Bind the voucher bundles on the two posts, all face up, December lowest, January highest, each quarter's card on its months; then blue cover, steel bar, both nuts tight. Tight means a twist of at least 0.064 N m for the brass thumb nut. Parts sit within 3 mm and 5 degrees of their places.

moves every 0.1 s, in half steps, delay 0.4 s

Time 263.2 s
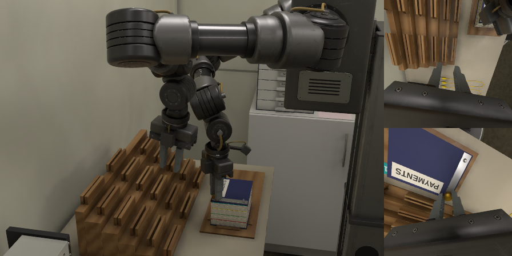C521 R520674562500600500542500409019e507584617 L489637533489599510593514466028e478540476

hold
hold
R501500502500492500500
R501500502500454500500
R500500500500414500500
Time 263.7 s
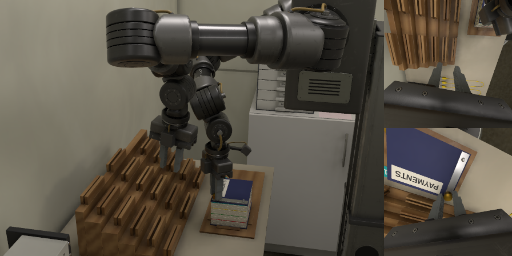C521 R520674562500600500540500409028e507584617 L489637533489599510593514466028e478540476

R500498497500394500500
R502498499500390500500e490466483
R500498500500388500500
R500500500500390500500e495484493
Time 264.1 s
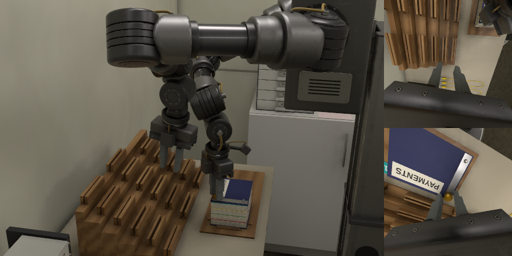C521 R520674562500600500553500415026e507584617 L489637533489599510593514466028e478540476

R498500501500390500500e499498498
R500500503500390500500e501504502
R501500502500390500500e500500500
R500500500500388500500e500500500
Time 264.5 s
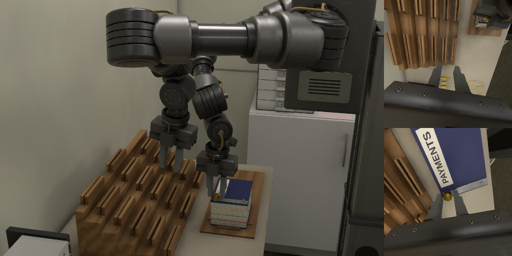C521 R520674562500600500598500479026e505577614 L489637533489599510593514466028e478540476

R500500500500388500500e499496498
R500500500500390500500e500500500
R500500500500390500500e502506503
R500500500500390500500e501504502
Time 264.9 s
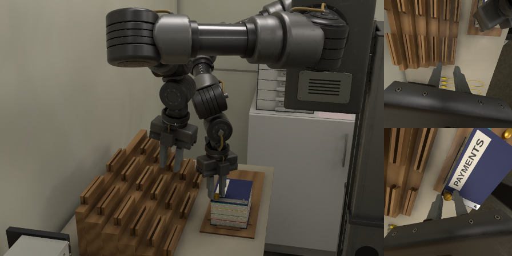C521 R520674562500600500582500557026e505577614 L489637533489599510593514466028e478540476

R501500502500388500500e501504502
R503500500500390500500
R500500500500388500500e500498500
R499500498500390500500e500500503
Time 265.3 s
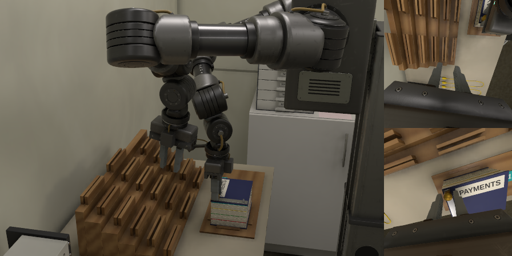C521 R520674562500600500514500599026e505577614 L489637533489599510593514466028e478540476

R500500500500390500500e500502503
R501500502500390500500e498498501
R500498500500390500500e501504504
R500498500500390500500
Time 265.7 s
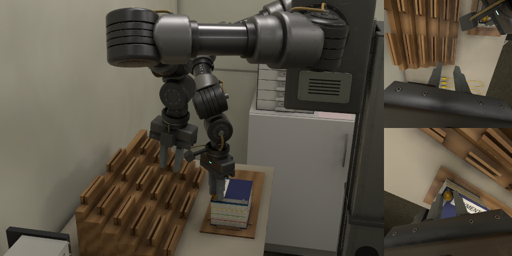C521 R520674562500600500436500577026e505577613 L489637533489599510593514466028e478540476

R500500500500390500500e500500503
R500500500500388500500
R500500500500388500500e501504502
R500500500500390500500
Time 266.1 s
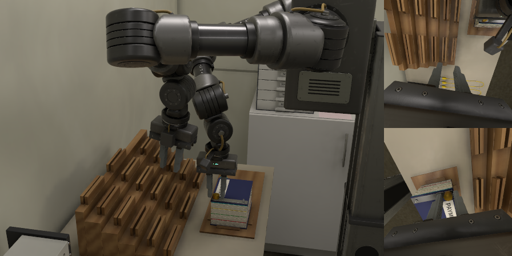C521 R520674562500600500400500506026e505577614 L489637533489599510593514466028e478540476

R503500500502388499500
R500498500500396500500
R502500499499434498500
R500500500500476500500
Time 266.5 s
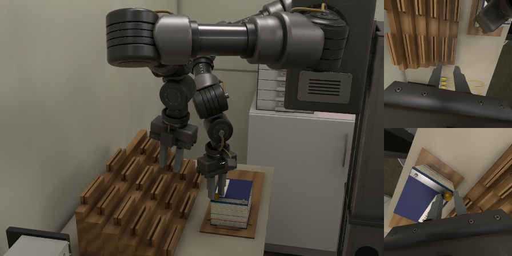C521 R520674562499600500427500431026e505576613 L489637533489599510593514466028e478540476

hold
R500500500500500500474
hold
hold
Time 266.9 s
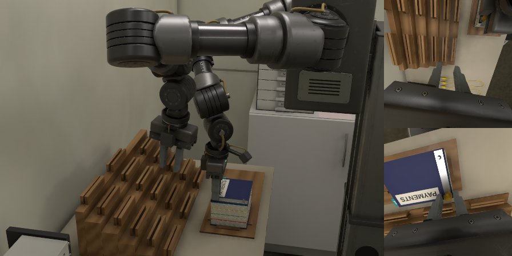C521 R520674562500600500488500401026e504572611 L489637533489599510593514466028e478540476

hold
R500500500500508500500
R500500500500546500500
R500500500500588500500
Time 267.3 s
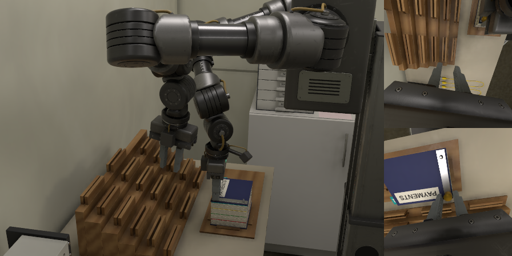C521 R520674562500600500490500401019e504572611 L489637533489599510593514466028e478540476

R500500500500608500500
R500500500500610500500
R501500502500610500500
R501500502500610500500
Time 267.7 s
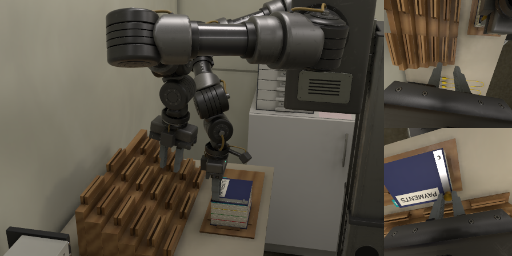C521 R520674562500600500476500403019e504573611 L489637533489599510593514466028e478540476

R501500502500610500500e506516508
R501500502500612500500
R501500502500612500500e500500500
R503500500500610500500
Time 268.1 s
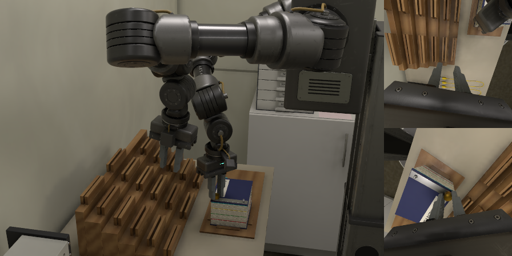C521 R520674562500600500413500451019e506580615 L489637533489599510593514466028e478540476

R503500500500610500500e500500500
R503500500500612500500e500500500
R503500500500610500500e499496498
R503500500500612500500e500500500
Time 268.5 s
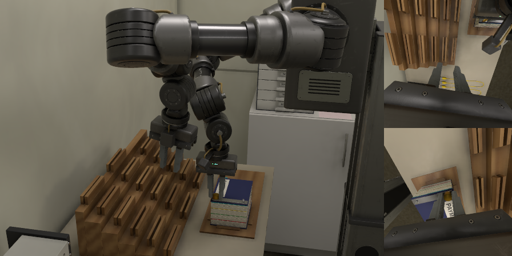C521 R520674562500600500405500530019e507582616 L489637533489599510593514466028e478540476

R503500500500610500500e499498498
R503500500500610500500e500502500
R503500500500610500500e499498498
R503500500500612500500e500500500
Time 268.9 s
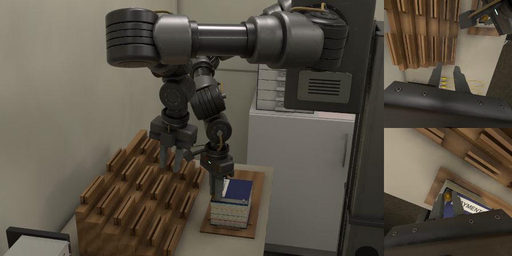C521 R520674562500600500457500590019e507583616 L489637533489599510593514466028e478540476

R502500499500610500500e500500497
R502500499500610500500e502502499
R502500499500610500500e500498497
R502500499500612500500e500502500
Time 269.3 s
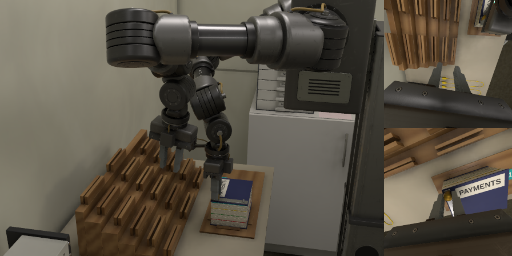C521 R520674562500600500537500593019e507582616 L489637533489599510593514466028e478540476

R502500499500612500500e499500498
R502500499500612500500e500502500
R500500500500610500500e500498497
R500500500500612500500e500500500
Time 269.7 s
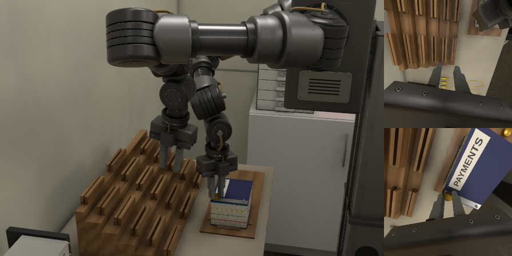C521 R520674562500600500589500546019e507582616 L489637533489599510593514466028e478540476

R500500500500610500500
R500500500500604500500
R500500500500564500500
R500500500500524500500
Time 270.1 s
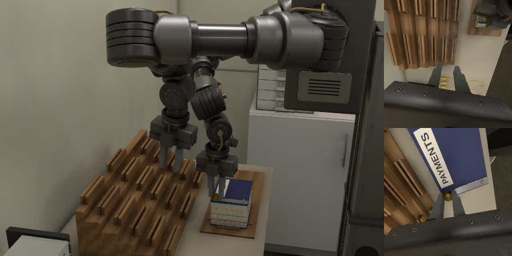C521 R520675562500600500590500456019e507582616 L489637533489599510593514466028e478540476

hold
hold
R500500500500500500510
R500500500500500500507
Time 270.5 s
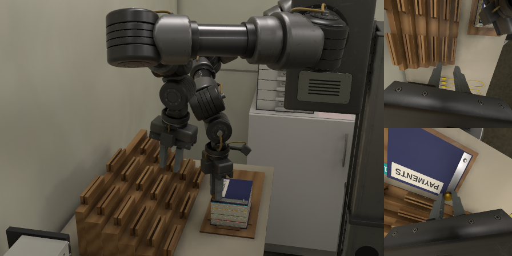C521 R520675562500600500542500409019e508586618 L489637533489599510593514466028e478540476

hold
hold
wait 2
R501500502500492500500
R501500502500454500500e494482495
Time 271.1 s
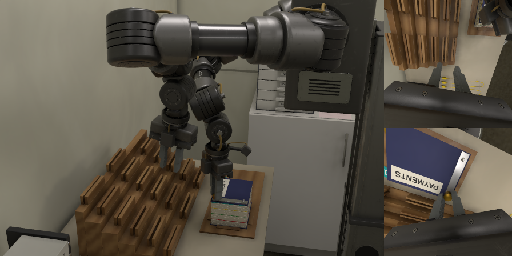C521 R520675562500600500540500408019e508586618 L489637533489599510593514466028e478540476

R500498500500414500500
R500498497500392500500
R502500499500388500500
R500500500500390500500e490468485
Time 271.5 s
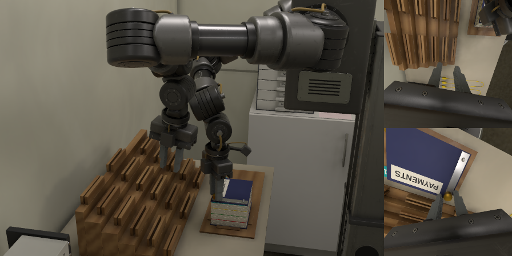C521 R520675562500600500542500409026e508586618 L489637533489599510593514466028e478540476

R498498501500388500500
R500498500500390500500e497488495
R501500502500390500500e500498500
R501500502500390500500e501504502
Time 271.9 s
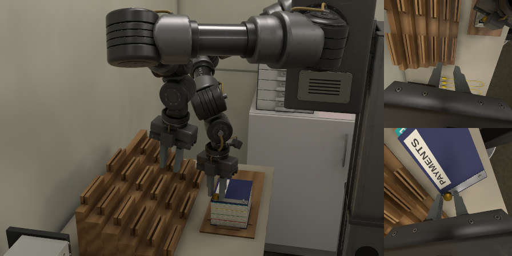C521 R520675562500600500591500459026e506581615 L489637533489599510593514466028e478540476

R500500500500388500500e501506502
R500500500500388500500e500502500
R500500500500390500500e500500500
R500500500500390500500e500498497
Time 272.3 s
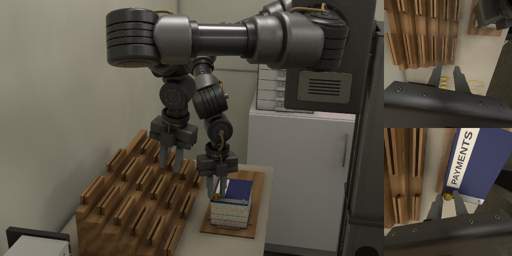C521 R520674562500600500592500539026e505577614 L489637533489599510593514466028e478540476

R500500500500390500500e500500500
R500500500500388500500e499496498
R501500502500388500500e502508503
R500500500500390500500
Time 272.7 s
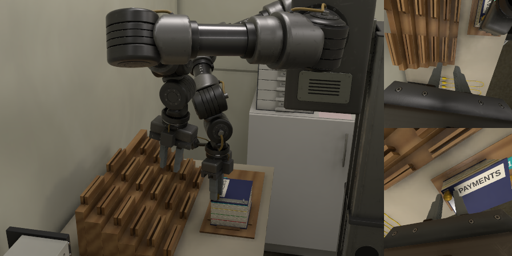C521 R520674562500600500533500594026e505577614 L489637533489599510593514466028e478540476

R500500500500388500500e501504502
R500498500500388500500
R501500502500390500500e500500503
R500500500500390500500e501504502
